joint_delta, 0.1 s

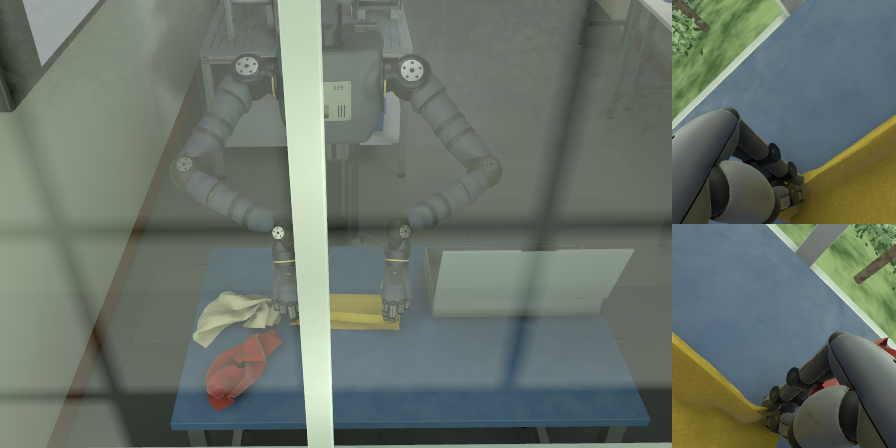R joints 60 28 -89 89 29 -59 69, 579 -71 37, -1 0 -100, 99 15 -1, 0, tips 15 38 124, 24 48 125, 7 48 125, -10 43 56, -22 42 51. L joints 48 40 -72 95 26 -61 61, 572 168 39, 0 0 -100, -100 5 0, 0, tips 16 -40 125, 23 -49 125, 6 -46 125, -10 -43 56, -22 -42 51. Torso joints 762. Base. Camera 1815 107 1272, -80 -4 -60, -4 100 -2

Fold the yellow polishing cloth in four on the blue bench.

R496498500492496506500500t504529487i495487494m498487492r500500500l501499500 L498495500490497506499500t502470485i496516493m499513492r500500500l500500500 B500500500
